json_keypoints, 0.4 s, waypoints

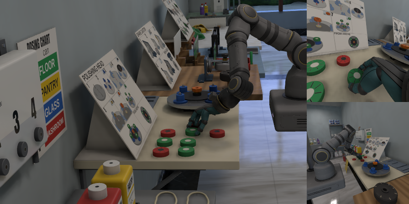R 447 289 14, 45 33 -83, 59 -81 0, 24, tips 13 19 104, 12 75 107, 5 36 59. Base. Camera 309 1897 581, 16 -95 -27, -99 -15 -6
{"arm": {"points": [393.1, 249.8, 113.5, 434.2, 307.0, 13.9, 459.9, 271.8, 13.9], "thumb": [13.0, 19.4, 103.6], "index": [12.4, 74.8, 106.7], "middle": [5.3, 36.5, 59.3]}, "base": [0.0, 0.0, 0.000]}

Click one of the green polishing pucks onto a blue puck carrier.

{"arm": {"points": [396.8, 227.0, 141.5, 443.6, 276.8, 41.8, 459.8, 253.3, 41.7], "thumb": [16.0, 51.4, 91.6], "index": [15.4, 39.8, 100.7], "middle": [5.3, 36.4, 55.1]}, "base": [0.1, -0.2, 0.000]}
